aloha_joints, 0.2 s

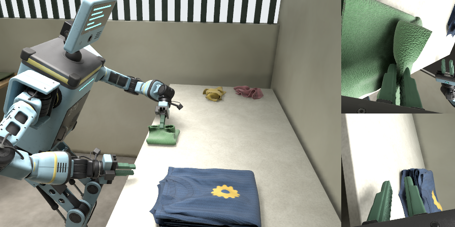R joints 95 85 -114 134 -60 -33 42, 435 -276 851, 85 46 -26, 30 0 95, 20. L joints 73 43 -50 102 96 -66 40, 499 104 855, 0 -77 -64, -1 -64 77, 7. Torso joints 383. Base. Camera 710 -1223 1540, -11 90 -41, 99 13 0
[1.280, 0.743, -0.867, 1.783, 1.681, -1.153, 0.696, 0.07, 1.652, 1.486, -1.994, 2.338, -1.047, -0.575, 0.734, 0.18, 0.383, 0.000, 0.000, 0.000]

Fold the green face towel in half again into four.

[1.249, 0.758, -0.846, 1.768, 1.714, -1.142, 0.640, 0.04, 1.652, 1.486, -1.994, 2.337, -1.047, -0.575, 0.734, 0.18, 0.383, 0.000, 0.000, 0.000]
